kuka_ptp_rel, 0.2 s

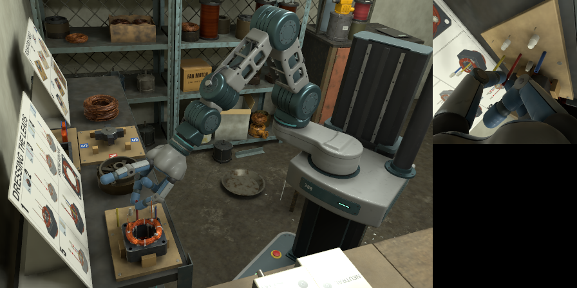R joints 89 -77 25 115 0 -5 -90, 586 -279 84, 68 -15 -71, 21 98 0, 2, tips 0 -10 158, -24 0 98, 0 11 158, -124 0 138. Torso joints 556. Base. Camera 1033 282 704, -68 -51 -53, -64 77 8

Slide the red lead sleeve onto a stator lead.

GRIP(0.0)
SET_thumb({thumb_x 0.0, thumb_y 1.2, thumb_z -2.5})
